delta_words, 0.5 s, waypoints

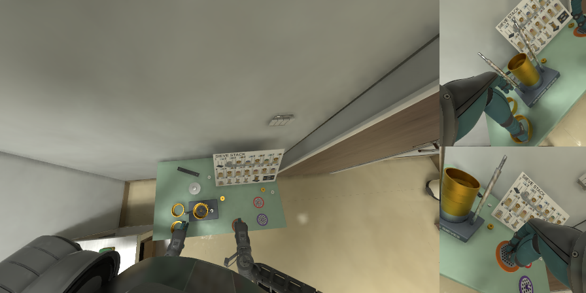R 102 918 -121, 7 99 8, -3 -8 100, 2, tips 14 38 124, 24 52 125, 6 59 125, -10 43 56. L -193 902 -159, -7 100 2, -15 1 -99, 95, tips 15 8 124, 24 -102 126, 6 -102 125, -10 -40 66. Base. Head 14 69. Camera 1847, 0 93 36, 100 0 0

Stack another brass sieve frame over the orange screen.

R left 145 up 53 ccw 3 close 2t502517493i498493497m500489495r500500500 L left 74 down 74 away 93 cw 9 close 1t500499500i500500500m500500500r500500499 B500500500
